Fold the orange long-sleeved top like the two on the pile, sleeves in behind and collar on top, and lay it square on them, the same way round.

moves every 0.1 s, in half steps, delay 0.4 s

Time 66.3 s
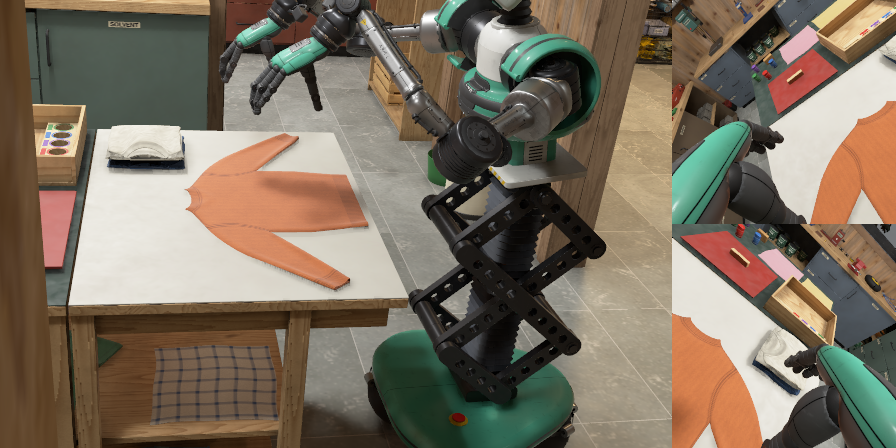C527 R464664736500600500402500480096t515488623i521606624m504606625r487607622l472604602e532654805 L488646642500600499598500521096t515512623i521394624m504394625r487393622l472396602e567648607

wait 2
R503502496496500497500
R506504491492500497500
R509508483487500494500
R514510478481500491500e505506505
R518510471476500487500e507506507
R522512467471500482500e507508507 L502498500
R525510462465502479500e509512508
R530508457460504474500e511514508
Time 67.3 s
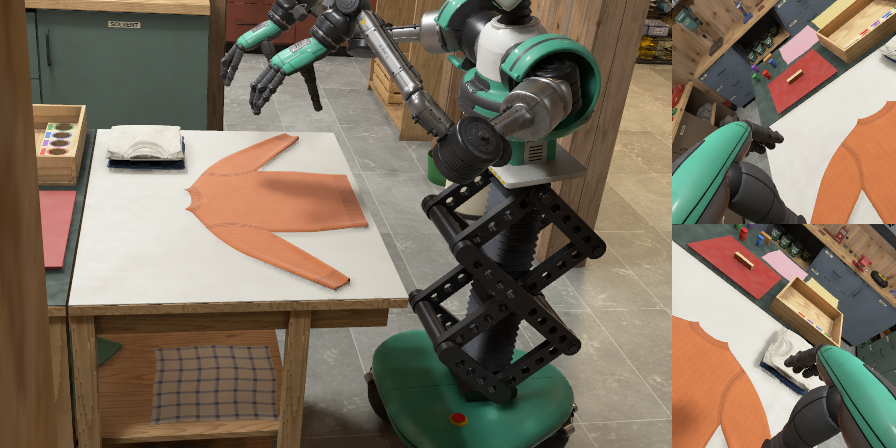C527 R466666733504600491402502479096t515488623i521606624m504606625r487607622l472604602e532655805 L488646642500600499598500521096t515512623i521394624m504394625r487393622l472396602e567648607

R535502453454506471500e513516508
R537496452449508466500e514518511
R539488450446510460500e516520511
R539476452441512455500e516520511
R536464456438516448500e520520514
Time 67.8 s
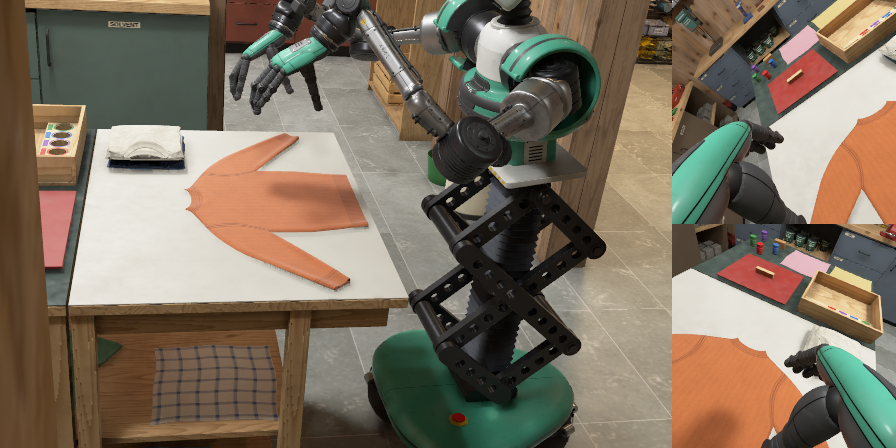C527 R473668722520591464403513479096t515488623i521606624m504606625r487607622l472604602e534657807 L488646642500600499598500521096t515512623i521394624m504394625r487393622l472396602e567648607

R533456463435518442500e522520514
R525444474434520435500e524520514
R515436484432520429500e526522515
R502430498431522420500e526522515
R485428514430524414500e528520515
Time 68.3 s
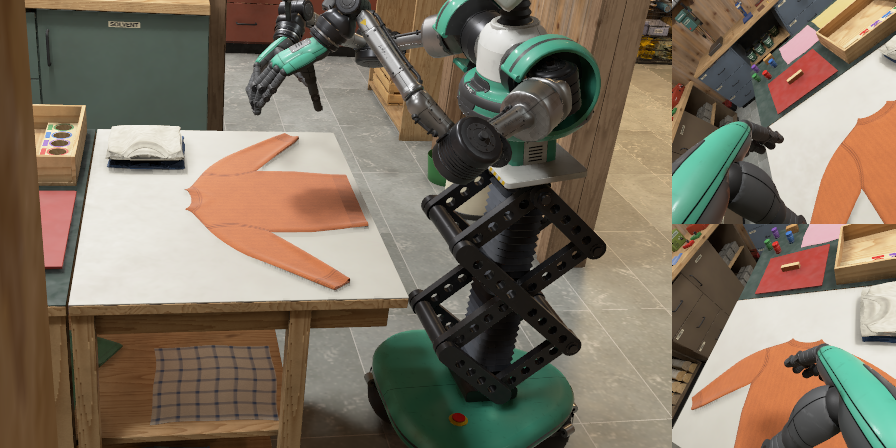C527 R484661709542549424411539476096t515488623i521606624m504606625r487607622l472604602e538662809 L488646642500600499598500521096t515512623i521394624m504394625r487393622l472396602e567648607

R470430529429522410500e529518518
R458434543428522406500e530516516
R447442555430520404500e530516516
R441452567430516404500e528512515
R440462573432512406500e525510517
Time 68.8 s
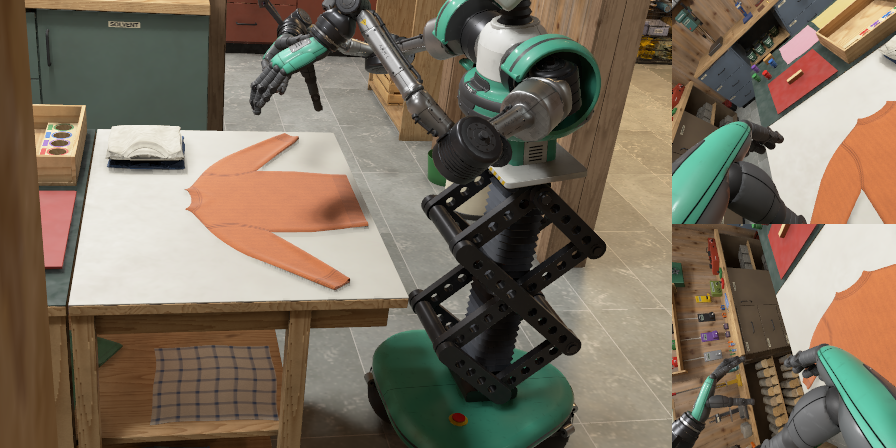C527 R484641707530468410444571456096t515488623i521606624m504606625r487607622l472604602e544667813 L488646642500600499598500521096t515512623i521394624m504394625r487393622l472396602e567648607

R442470573432508413500e522506514
R451474568435504419500e518504513
R459476560439500424500e516500511
R468478551441496430500e512496510
R476478540444492437500e508492510
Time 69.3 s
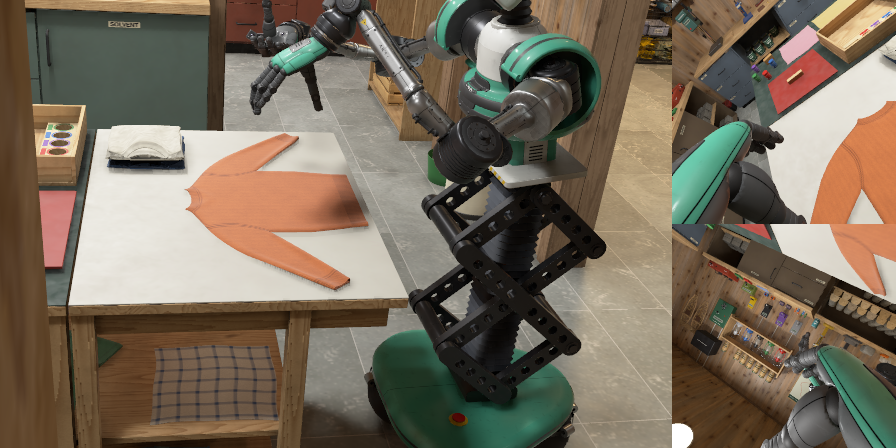C527 R468626724467422448495557418096t515488623i521606624m504606625r487607622l472604602e551670818 L488646642500600499598500521096t515512623i521394624m504394625r487393622l472396602e567648607

R484484532448488440500e506494509
R490486523452486440500e504492509
R491492517456486441500e504490511
R491504515460486438500
R489524514465488433500
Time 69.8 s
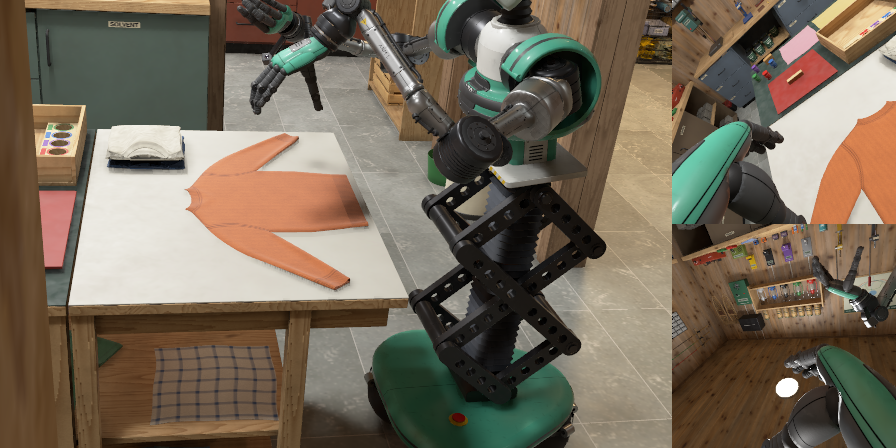C527 R457621739421441483519503402096t515488623i521606624m504606625r487607622l472604602e555669821 L488646642500600499598500521096t515512623i521394624m504394625r487393622l472396602e567648607

R486548520471490424500e510490512
R485578528481494415500e512488514
R491598537491498413500e514490513
R500606545499502416500e514494511
R509604550504504423500e514494511
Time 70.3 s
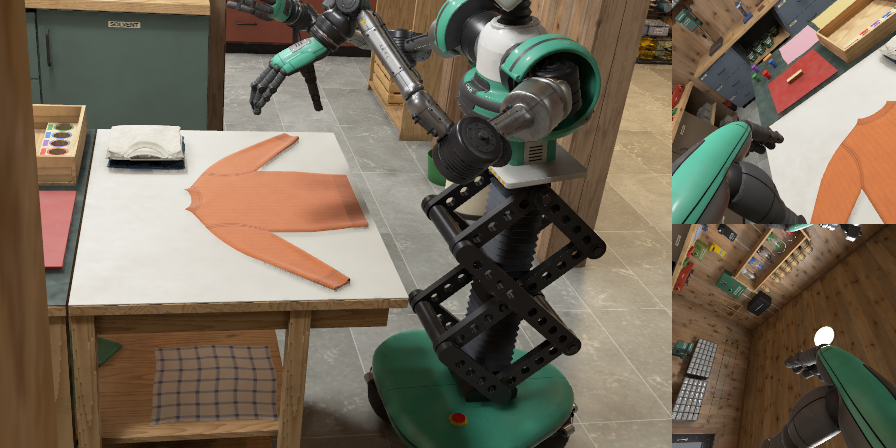C527 R453625744402488486518457412096t515488623i521606624m504606625r487607622l472604602e556667824 L488646642500600499598500521096t515512623i521394624m504394625r487393622l472396602e567648607

R521598555507506430500e512494510
R531588554508506434500e512494510
R537578553509504439500e511494508
R544568551508504443500e509494506
R548558549508504447500e507494505
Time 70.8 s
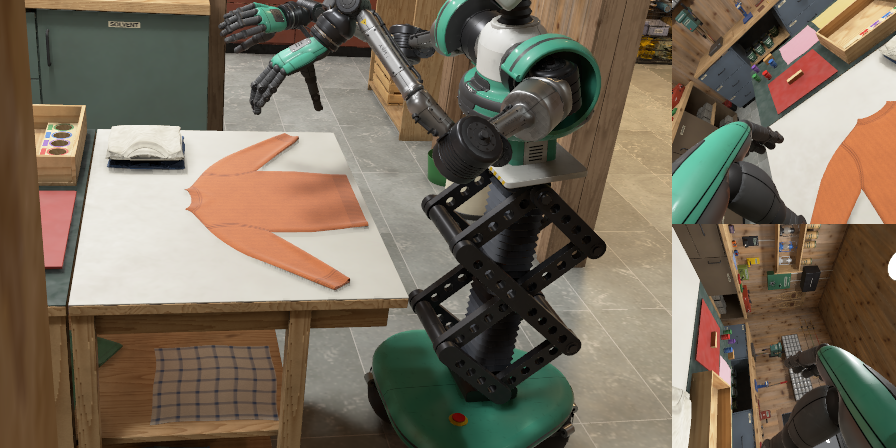C527 R453653754418556486482452414096t515488623i521606624m504606625r487607622l472604602e560664827 L488646642500600499598500521096t515512623i521394624m504394625r487393622l472396602e567648607

R549550545509502451500e507494507
R549540541508502455500e505494505
R548532537507502459500e505494505
R545524533506502465500e502496502
R541518530506500469500e503496505
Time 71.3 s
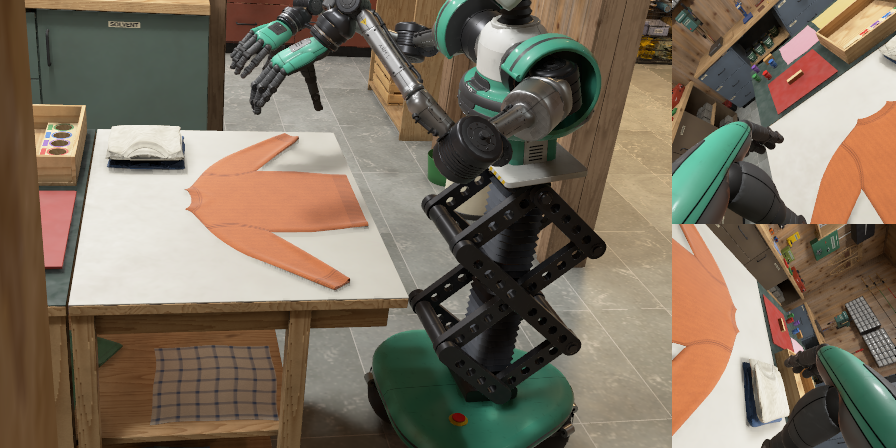C527 R465673768456590493460473412096t515488623i521606624m504606625r487607622l472604602e563663829 L488646642500600499598500521096t515512623i521394624m504394625r487393622l472396602e567648607

R536512525503500474500e504496503
R531510520504500478500e502496502
R526506515503500482500e500500500
R520504512502500486500e500498502
R511502508501500492500
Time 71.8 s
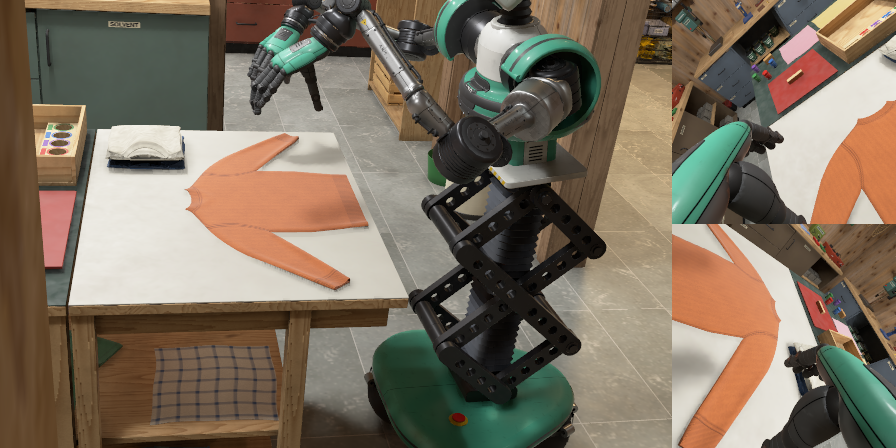C527 R478681777487599498453492412096t515488623i521606624m504606625r487607622l472604602e565662831 L488646642500600499598500521096t515512623i521394624m504394625r487393622l472396602e567648607

R505502505501500496500
hold
hold
hold
R500504500t500505501i500495501m500494500r500494500l500496502 L506504489500506500500t500495501i500505501m500506500r500506500l500504502
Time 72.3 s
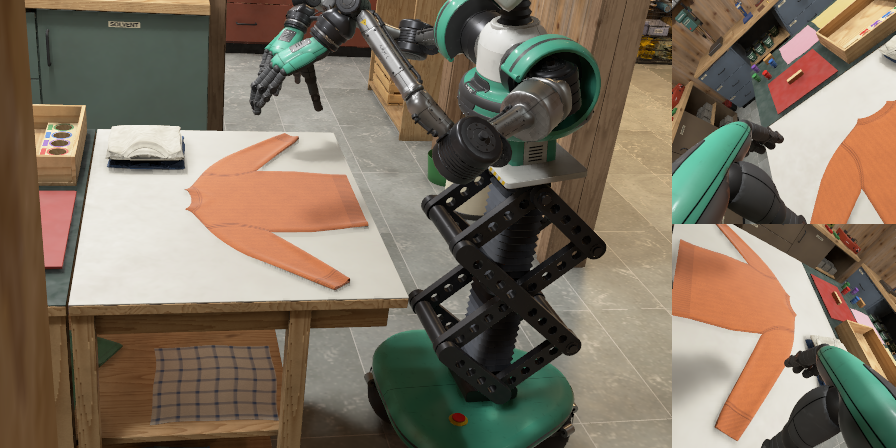C527 R483682780499600500453500412096t515488623i521606624m504606625r487607622l472604602e566662831 L488646642500600499598500521096t515512623i521394624m504394625r487393622l472396602e567648607

R500508500500498500500t500511501i500489501m500489500r500489500l500492504 L514508476500514500500t500489501i500511501m500511500r500511500l500508504
R502514498t500511501i500488501m500488500r500488500l500493504 L523514463500520500500t500489501i500513501m500512500r500512500l500507504
R502518498500498500500t500512500i500488500m500488500r500488500l500495502 L529520454500526500500t500488500i500512500m500512500r500512500l500505502
R502522500500496500500t500512500i500489500m500488500r500488500l501494503 L531526451502528500500t500488500i500511500m500512500r500512500l501506503
R500522500t500512500i500489500m500488500r500488500l501492503 L531532453502530500500t500488500i500511500m500512500r500512500l501508503
R500522500500498500500t500512500i500489500m500488500r500488500l500489502 L530536457500530500500t500488500i500511500m500512500r500512500l500511502
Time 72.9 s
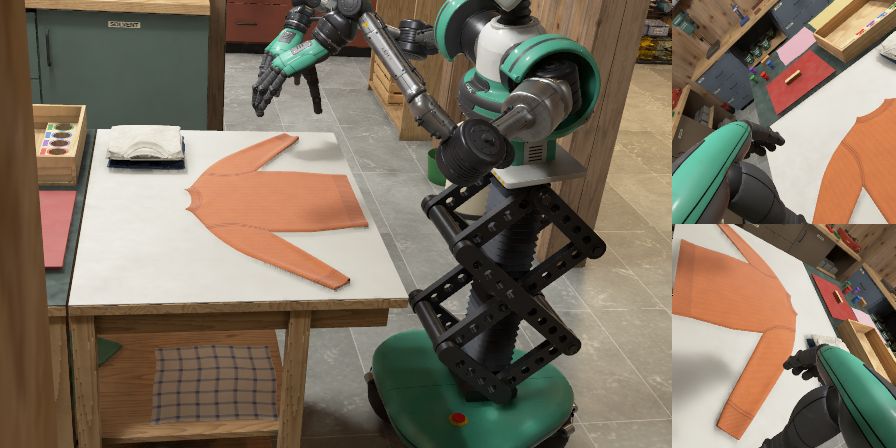C527 R483683781500600500453500412091t515494624i521599626m504600625r488600622l472600604e566662831 L489647640500600499599500516091t515506624i521401626m504400625r488400622l472400605e569649605

R502522500500498500500t500507500i500497500m500499500r500495500l500490501 L528540458500530500500t500493500i500503500m500501500r500505500l500510501
R502522500500496500500t500499500i500499500m500499500l500499500 L528544460500530500500t500501500i500501500m500501500l500501500
R500522500t500502500i500497500m500497500r500498500l500498500 L526548460502530500500t500498500i500502500m500503500r500502500l500502500
R500522500t500508499i500494499m500496499l500495500 L525552464502530500500t500492499i500506499m500504499l500505500
R502522500500498500500t501521496i500488498m500494499 L524554466500528500500t501479496i500512498m500506499
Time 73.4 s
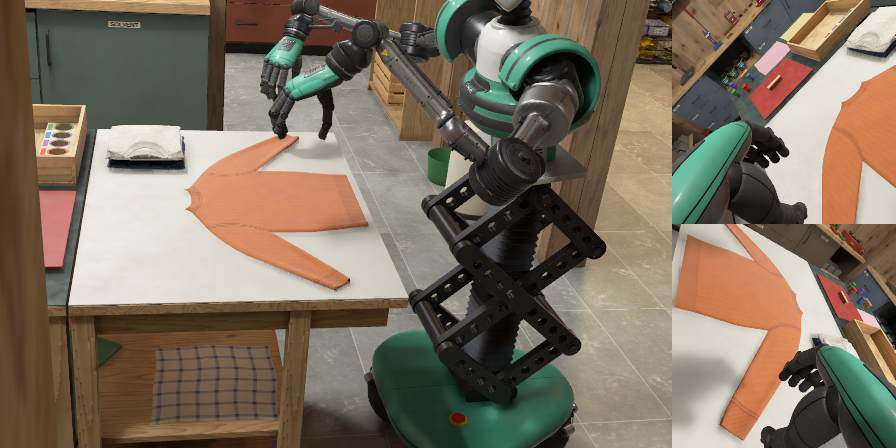C527 R484689780500600500455500411053t515513624i521580626m504581625r488581622l473587609e567664831 L497654628500600499600500491053t515487625i521420626m504420625r488419622l473413609e584653597

R502522500500496500500t499500500i500499500m500499500l500499500 L524556470500528500500t500499500i500501500m500501500l500501500
R500522500t500493501i500504501l500499500 L521558471500530498500t500507501i500496501l500501500
R500522500500498500500 L521560473500530498500
R500522500500496500500l500499500 L521562475500530500500l500501500
R502522500t500499500 L520564477500528500500
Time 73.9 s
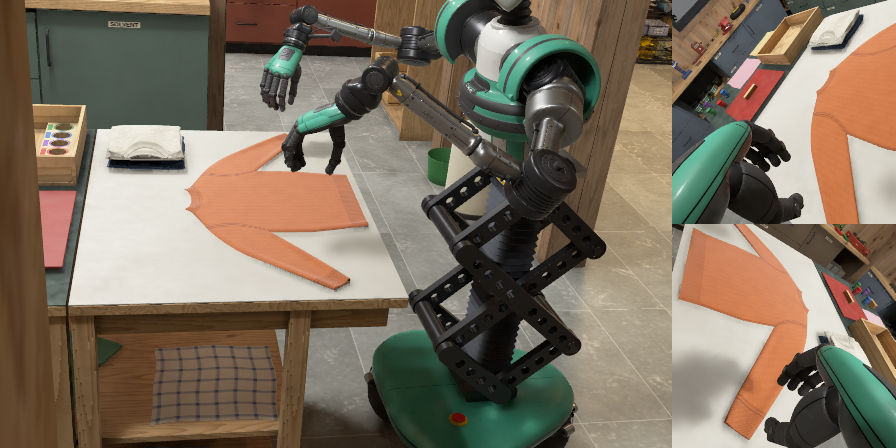C527 R484694780500600500457500410035t515524623i521572625m504576625r488577622l472579609e568666830 L503667619499600500594500465035t515476623i521428625m504424625r488423622l472421609e599655592

R502522500500498500500 L518564479500528500500e518504499
R502522502500498500500 L517570483500524500500
R500522502500498500500 L515574486500520500500
R500520500500498500500 L514576490500516500500
R500516498502498500500 L512568492500512500500
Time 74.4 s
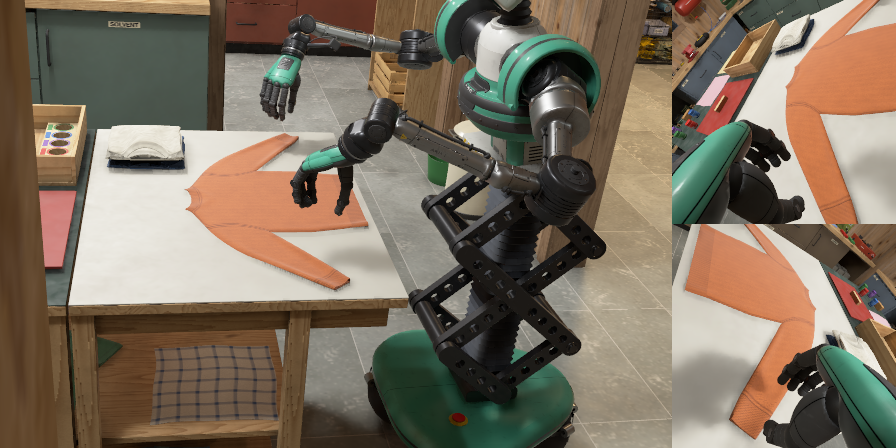C527 R484700781500600500460500408043t515517624i521576626m504576625r488577622l472578609e568668829 L509683612500600500581500441044t515483624i521424626m504424625r488423622l472422609e607657591

R500512500502498500500 L509556494500510500500
R500508500500498500500 L505542495500508500500
L502524498
R500502500 L502508500
hold
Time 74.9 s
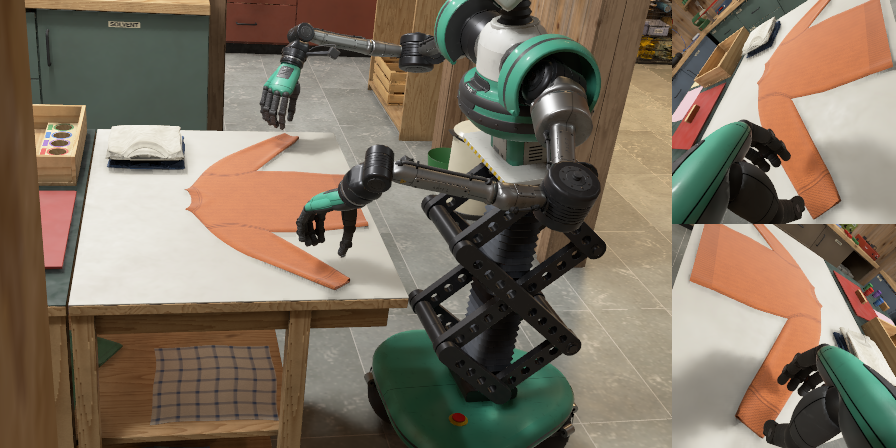C527 R484706781500600500462500408043t515517624i521576626m504576625r488577622l472578609e569670829 L512701609500600500569500428044t515483624i521424626m504424625r488423622l472422609e610660592

hold
hold
hold
R504504499498502502500 L502504502
R506510499 L503508505502498502500
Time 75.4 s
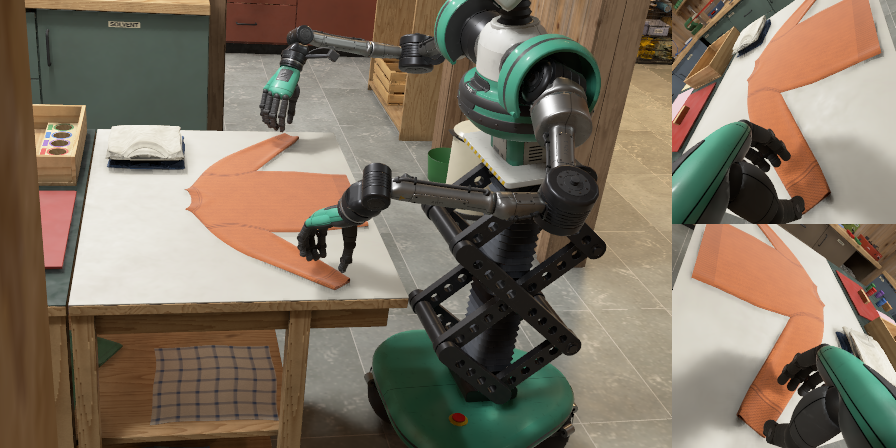C527 R484707781500600500462500407043t515517624i521576626m504576625r488577622l472578609e569670828 L513707608500600500567500426044t515483624i521424626m504424625r488423622l472422609e610662593

R509514497496504501500 L505512507504498503500
R507514497496506501500 L507514507504498503500
R507516497495506503500 L505518507504498503500
R506518499495504503500 L505518507503496505500
R506518499496504501500 L503518505503496505500
R502516498496506501500 L502516502503498505500
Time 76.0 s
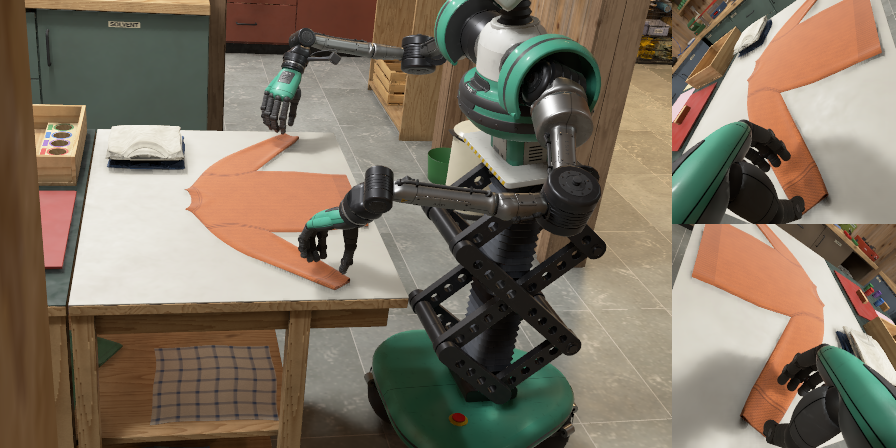C527 R485709780499600498461498408043t515517624i521576626m504576625r488577622l472578609e571671828 L514709609499600501568502426044t515483624i521424626m504424625r488423622l472422609e611662593

R500518498 L500518500
R500518500 L500518500
R500514500 L502516500
R500512500 L502512500
hold
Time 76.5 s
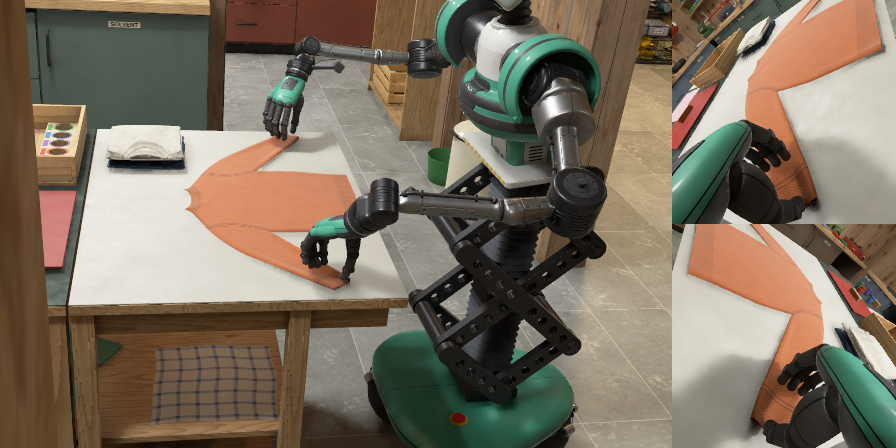C527 R486713780497600494457494410043t515517624i521576626m504576625r488577622l472578609e575673828 L514713611495600504569506428044t515483624i521424626m504424625r488423622l472422609e614663593

R500510500
Lt500501501
Rt500499501
hold
Rt500501501i500497500m500498500r500497500l500498500 Lt500498500i500503500m500502500r500503500l500502500
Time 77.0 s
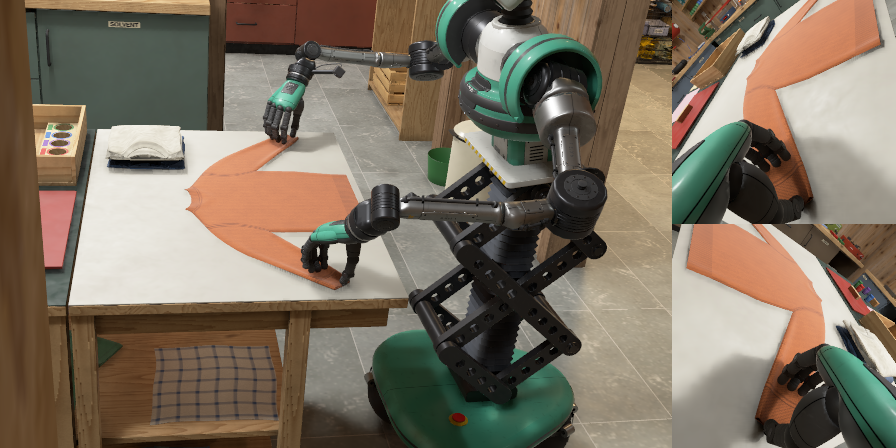C527 R486716780497600494456493410043t515518624i521576626m504576625r488577622l472578609e575674828 L515715611495600504569507428043t515482624i521424626m504424625r488423622l472422609e614664593

R498508498t500504500i500494500m500495500r500495500l500496500 L498510502t500495500i500506500m500505500r500505500l500504500
R497508495r500495500l500496500 L495508503502500498500r500505500l500504500
R495506493t500504500i500494500m500495500r500495500l500496500 L493506505i500506500m500505500r500505500l500504500
R495504493500500500500t500504500i500494500m500495500r500495500l500496500 L493506507t501495500i500506500m500505500r500505500l500504500
R497504493t500504500i500494500m500495500r500495500l500495500 L495506507500500500500i500506500m500505500r500505500l500505500
R497504493t500504500i500494500m500495500r500495500l500495500 L497506508t500495500i500506500m500505500r500505500l500505500
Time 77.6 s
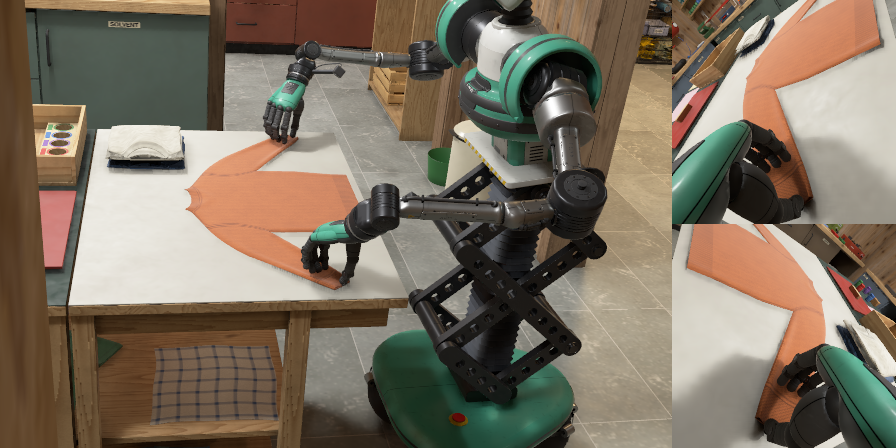C527 R486715780497600495456494410039t515519624i521573626m504574625r488574622l472576609e575674828 L515715611495600504569506428039t515481624i521427626m504426625r488426622l472424609e614664593

R497504493t500504500i500494500m500495500r500495500l500495500 L497504506t500495500i500506500m500505500r500505500l500505500
R497504495500500498500t500504500i500494500m500495500r500495500l500494500 L495504505500500498500t500495500i500506500m500505500r500505500l500506500
R497504495t500505500i500493499m500495500r500495500l500494500 L495504505t501494500i500506500m500505500r500505500l500506500
R497504495t500505500i500493499m500495500r500495500l501494500 L495504505t500494500i500507500m500505500r500505500l500506500
R499504494t500505500i500494500m500495500r500495500l501494500 L495504505t500494500i500507500m500505500r500505500l500506500
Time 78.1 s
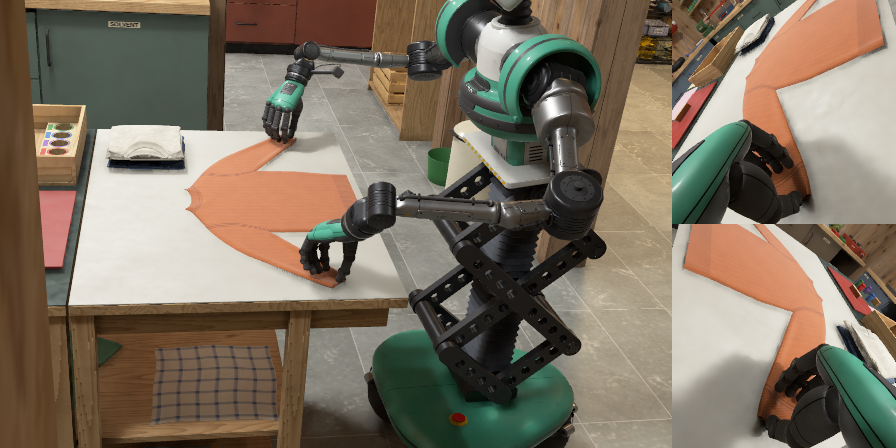C527 R485715778497600495456494410026t515523624i521564626m504566625r488566622l472569609e574674827 L513715612496600504569505428026t515476625i521436626m504434625r488434622l472431609e613665594

R499504494502500500500t500505500i500495500m500495500r500494500l500494500 L495504505500500500500t500494500i500507499m500505500r500505500l500506500
R497504493t501505500i500495500m500495500r500494500l500494500 L497504506498500500500t500494500i500507498m500505500r500505500l501506500
R497504495t501505500i500494499m500495500r500494500l500494500 L497504506t500494500m500505500r500505500l501506500
R497504495500500498500t500505500m500495500r500494500l500494500 L495504505t501493500m500505500r500506500l500506500
R497504495t500506500m500495500r500495500l500495500 L495504505500500498500t501492499m500505500r500506500l500505500
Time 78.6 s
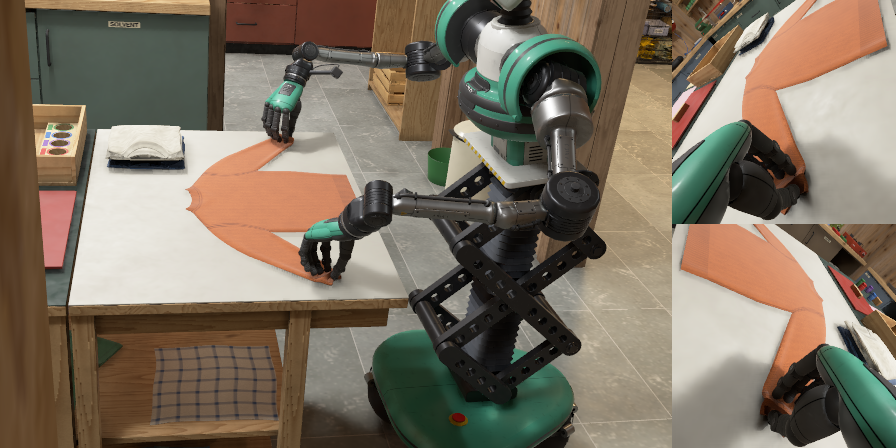C527 R485716777498600495456495410012t514529624i521554626m504558625r488558622l473560610e573675827 L512715613497600503569505428010t515468625i521446626m504442625r488442622l472440610e611666594

Rt500507499m500494499 Lt501497499m500505500
Rt501509498i499496499m500498499 Lt502484494i499508497m500503498
Rt502521492i498489495m500495497 Lt503472488i498514494m501506496
Rt504532486i498482492m501492496 Lt505463482i497519491m501508494
Rt505534483i498480490m501491495
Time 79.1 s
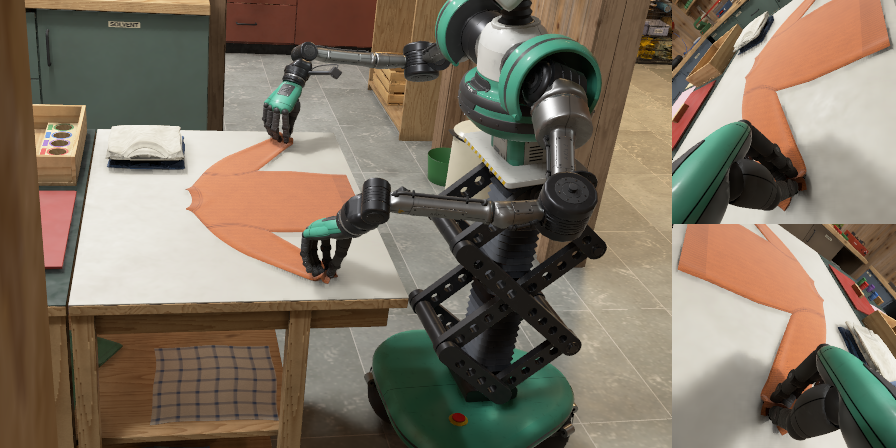C527 R484715776498600496456496410001t515534625i521549625m504551626r488549622l472550610e572675826 L512715614497600502570504428000t514463626i522450626m504450626r487451622l472450610e610666594

Lm500509495
hold
Rt504532484
L500502502
L500492502500504500500
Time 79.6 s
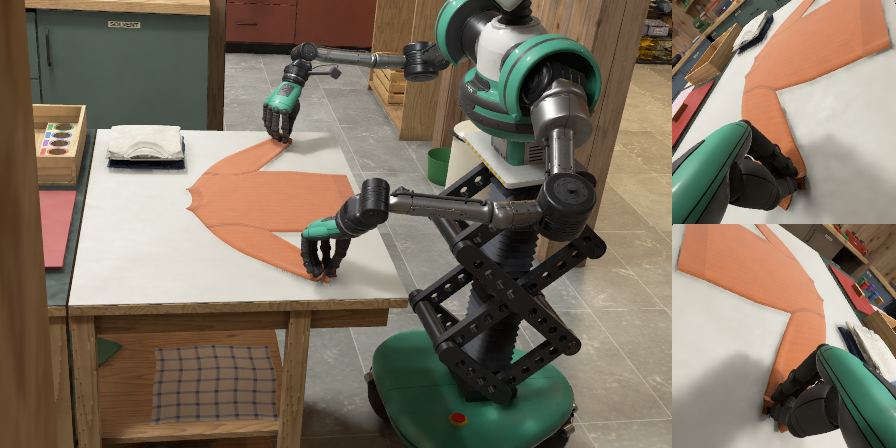C527 R484716776498600496456496410000t515537625i521550625m504549625r488547622l472549610e572675826 L512715614498600502570503428000t515461625i522449626m505450625r488453622l472451610e610666595

L500482502500506500500
L500474502500506500500
L500472502500506500500
L499474504500506500500
L497472506500508500500
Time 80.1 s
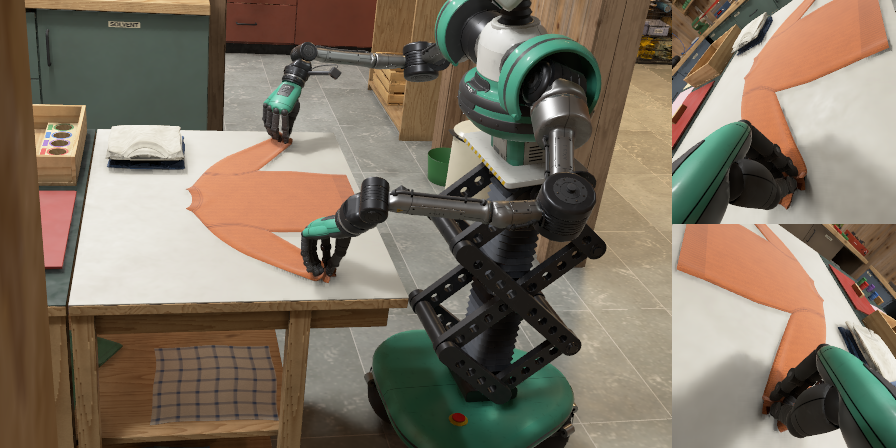C527 R484716776498600496456496410000t515538624i522550626m504549625r488547622l472549610e572675826 L511714614498600502568503427000t515460625i522449626m503450625r488453622l472451610e610666594

L496462509500510500500
L497452516502512500500
L496448522502514500500
L496448524502514500500
L495450528500514500500
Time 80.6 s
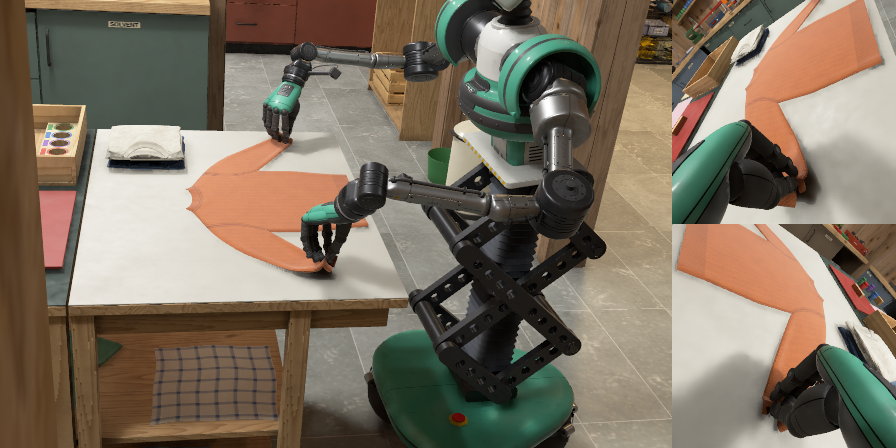C527 R484716776498600496456496410000t515538624i522550626m504549625r488547622l472549610e572675826 L511707615498600502564503423000t515460625i522449626m503450625r488453622l472451610e609665594

L494452531500514500500
L493456537502514500500
L493458539502514500500
L492460543502514500500
L489462547504514501500
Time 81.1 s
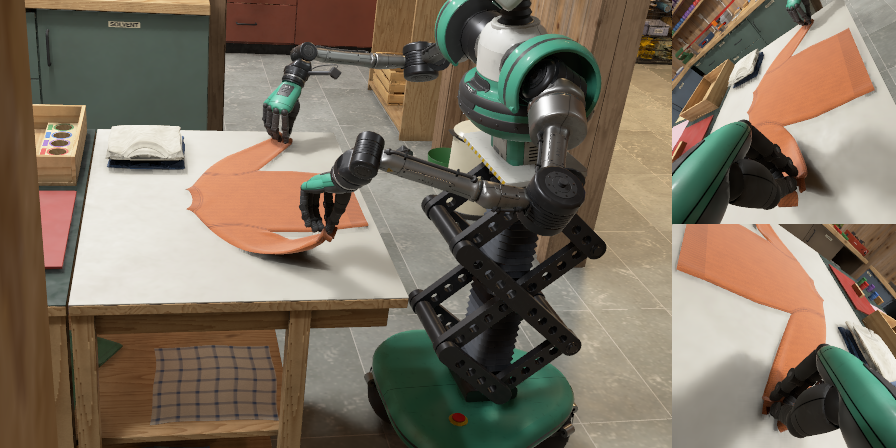C527 R484716776498600496456496410000t515538624i522550626m504549625r488547622l472549610e572675826 L510694621497600503554504416000t515460625i522449626m503450625r488453622l472451610e604664594

L491466551504514501500
L491468551504514501500
L490472553502514500500
L490476555504514501500e465498514
L490482557504514501500
